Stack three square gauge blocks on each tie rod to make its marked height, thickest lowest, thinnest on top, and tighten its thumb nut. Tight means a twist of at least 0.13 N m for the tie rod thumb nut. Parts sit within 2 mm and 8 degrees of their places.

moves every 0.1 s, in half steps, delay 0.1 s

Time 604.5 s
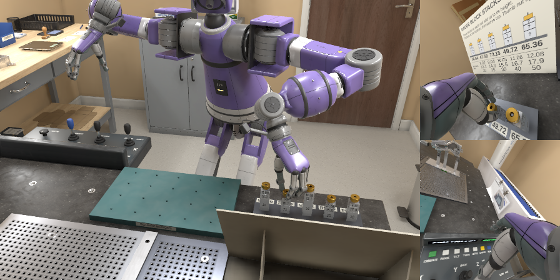C529 R400607556500600500427500432096t515488623i521606624m504606625r487607622e399584643 L550652449500600500445501583017t515471625i524439626m506438626r490460566e605588498

L500502502502540500500t500492498i499505498m500503499
L500502502502570500500t501479493i498509496m499507496r500500497
L500500502500584502500t502469487i497513493m499512493
L500500502498586502500t502467486i497516493m499513493r500500497
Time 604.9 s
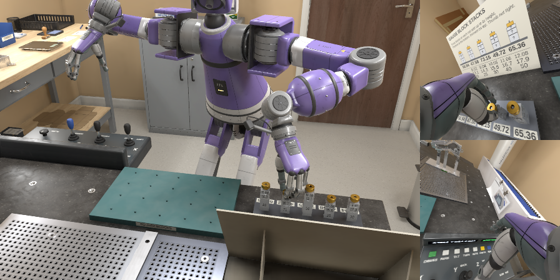C529 R400607556500600500427500432096t515488623i521606624m504606625r487607622e399584643 L550653449501600501479499598013t517469624i524441626m506441625r490460565e613589508

L500500500498586500500t500469487i497517493r500500497
L500500500500588500500r500500497
L500500500500582502500i496518493
L500498500500576502500r500500497
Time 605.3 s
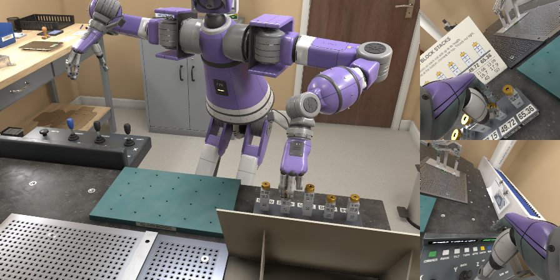C529 R400607556500600500427500432096t515488623i521606624m504606625r487607622e399584643 L550653449501600500542499591011t519467624i525441626m505441624r490460561e619588517

L500498498498552502500t497472488m500511495e503504505
L498498498498524502500t495473489r500499497
L498498500500506500500t494471487i497519492
Lt493471487r500499498
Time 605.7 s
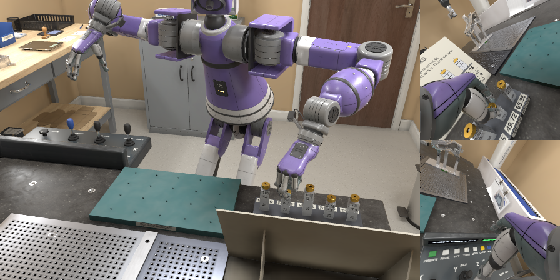C529 R400607556500600500427500432096t515488623i521606624m504606625r487607622e399585642 L551653449500600500567500574011t521467624i524440626m505442624r490459558e619589518

Lr500499499
Lt492471487m501510495r500499499
hold
hold
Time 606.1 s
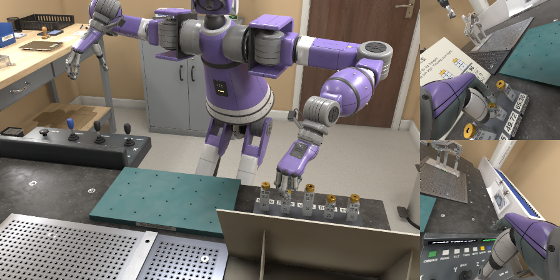C529 R400607556500600500427500432096t515488623i521606624m504606625r487607622e399585642 L550653449500600500567500574010t520467624i525442626m505442624r490458556e619589518

L500500500500528500500
L500500500500552500500
L500498498500538500500t491472487i495516493r500499500
hold
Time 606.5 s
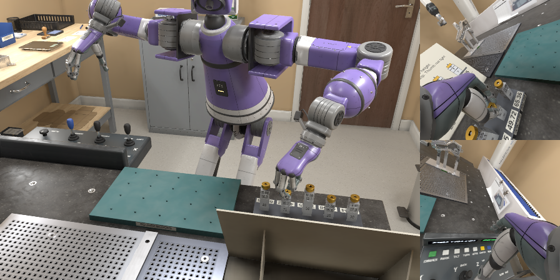C529 R400607556500600500427500432096t515488623i521606624m504606625r487607622e399585642 L551653449500600500582500557010t520467624i526442626m505442624r490458556e618589516

L500498498498504500500
hold
hold
L500498498t496479492i497513495m500508496
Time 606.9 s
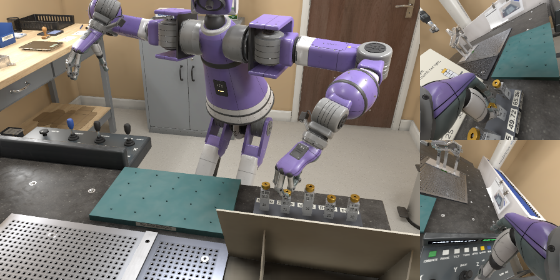C529 R400607556500600500427500432096t515488623i521606624m504606625r487607622e399585642 L550653449500600500584500555011t521467624i524441626m505442624r490457556e618589516

Lt497492498i499505499m500503499
L500496498t500501500i500499500m500499500
Lt499501500i500499500m500498500
Lt499502500i500499500m500497500
Li500498500m500498500
Lt498504499i500493499m500494500r500501501
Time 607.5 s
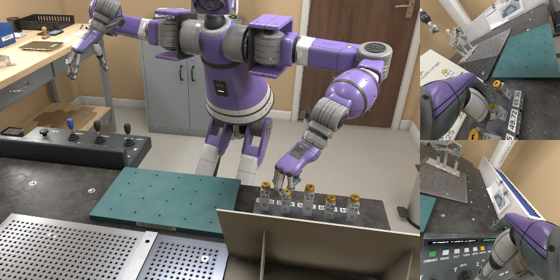C529 R400607556500600500427500432096t515488623i521606624m504606625r487607622e399585642 L550652449500600499584501554017t521471625i525439626m505439625r490457556e618589516

Lt495507499i499492499m501493500r500502505
Lt494507499r500503507
Lt496503500r500502507
Lt498499500r500501505
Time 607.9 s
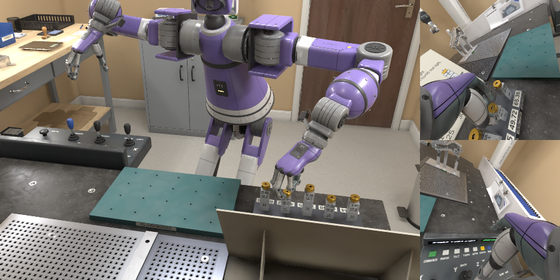C529 R400607556500600500427500432096t515488623i521606624m504606625r487607622e399585642 L550652449500600499584500554031t516477624i524431625m506432625r490460563e618589516

Lr500500503
Lt500502500i500497500m500496500
L500492502r500500501
L502482502
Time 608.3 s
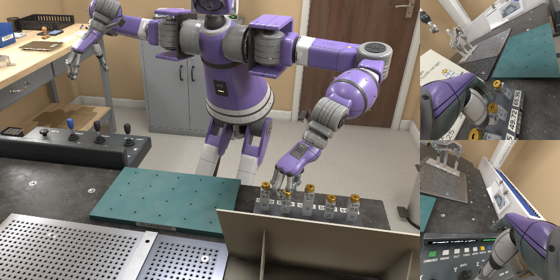C529 R400607556500600500427500432096t515488623i521606624m504606625r487607622e399585642 L550652449500600500584500554033t515477624i524429625m506429625r490460566e618589516

L505464503
L510448506502500500500
L514432507
Re498500500 L517424511e508504517
